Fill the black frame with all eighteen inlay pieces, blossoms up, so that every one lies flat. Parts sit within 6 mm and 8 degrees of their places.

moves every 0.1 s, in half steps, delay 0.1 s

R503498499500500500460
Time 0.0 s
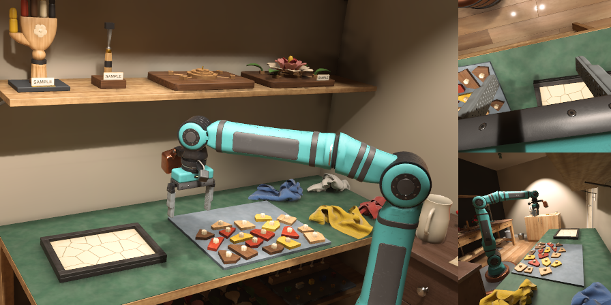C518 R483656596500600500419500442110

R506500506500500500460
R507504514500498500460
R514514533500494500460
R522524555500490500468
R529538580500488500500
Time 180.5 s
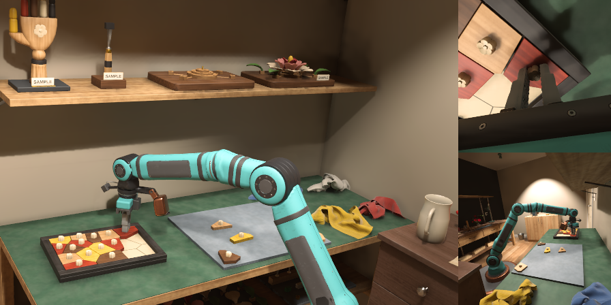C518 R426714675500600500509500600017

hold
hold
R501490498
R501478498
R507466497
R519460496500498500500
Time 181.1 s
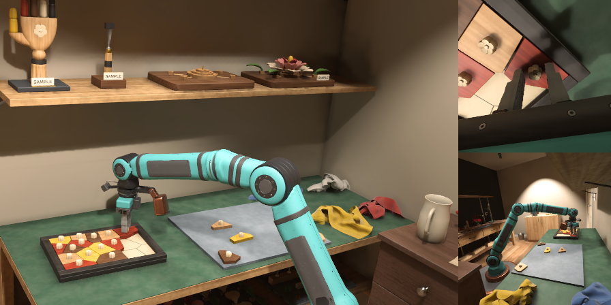C518 R426713675500600500509500600030

R540460490500494500500
R563464483500490500500
R590468475500486500500
R615476469500482500500
R633482464500480500500
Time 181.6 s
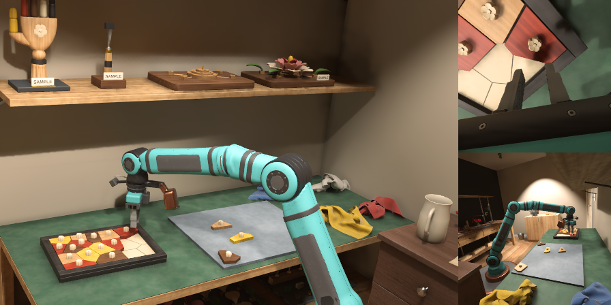C518 R436707672500600500503500600030

R641488462500478500500
R644492461500478500500
R642494460500478500500
R643496459498478499500
R644496461498476499500
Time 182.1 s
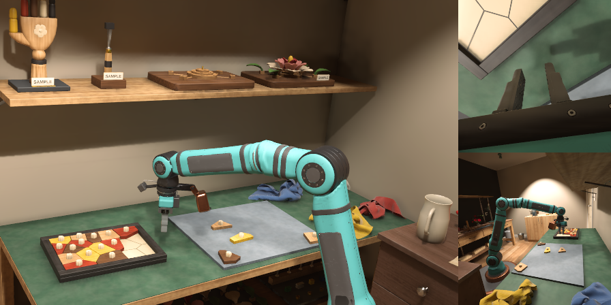C518 R462705665499600500489500599030

R645496460498476499500
R645496460501478498500
R644498461501478498500
R642500460501478498500
R636502462500478500500
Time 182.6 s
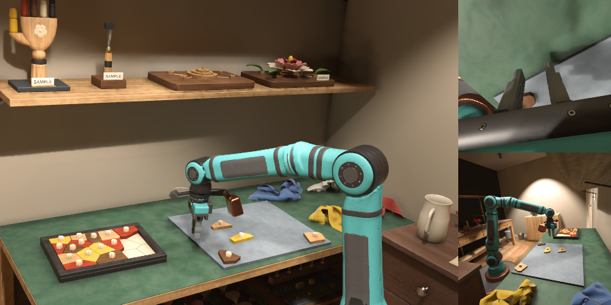C518 R490705657500600500473500596030

R627504465500480500500
R610508469500482500500
R589512476501486498500
R565514480501490498500
R545514486
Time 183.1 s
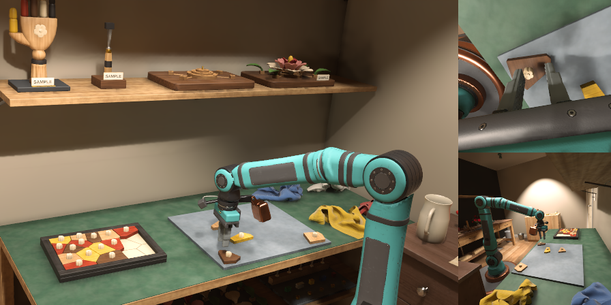C518 R512707651499600500461500592030

R527516491
R515518495
R506516499
hold
hold
